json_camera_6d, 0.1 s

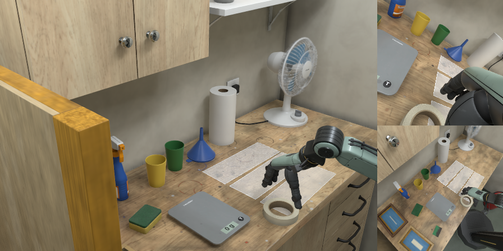R 289 210 1273, 0 90 44, -54 -37 76, 115, tips 19 -13 148, 27 125 149, 5 126 150, -16 126 145. Camera 842, 0 -90 -44
{"arm": {"position": [0.289, 0.210, 1.273], "rotation": [-0.844, 0.239, -0.479, -0.536, -0.370, 0.759], "gripper": 0.115, "thumb": [0.019, -0.013, 0.148], "index": [0.027, 0.125, 0.149], "middle": [0.005, 0.126, 0.150], "ring": [-0.016, 0.126, 0.145]}}

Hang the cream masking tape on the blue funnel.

{"arm": {"position": [0.291, 0.214, 1.277], "rotation": [-0.845, 0.240, -0.478, -0.535, -0.370, 0.759], "gripper": 0.115, "thumb": [0.019, -0.013, 0.148], "index": [0.027, 0.125, 0.149], "middle": [0.005, 0.126, 0.150], "ring": [-0.016, 0.126, 0.145]}}
